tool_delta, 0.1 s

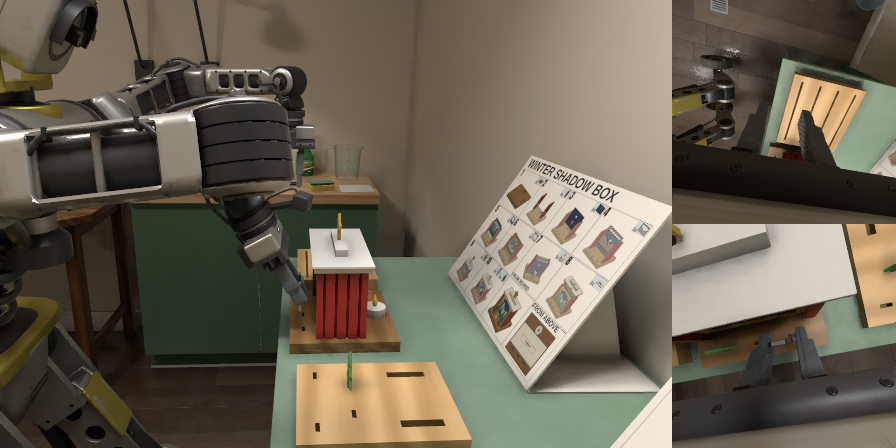R -52 331 724, 49 87 4, 7 0 -100, 26. L -98 220 1057, 0 100 0, 100 0 8, 34. Base. Camera 409, 1 29 96, 100 -2 0

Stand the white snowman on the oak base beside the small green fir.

R498463513501500500474 L500500500500500500500
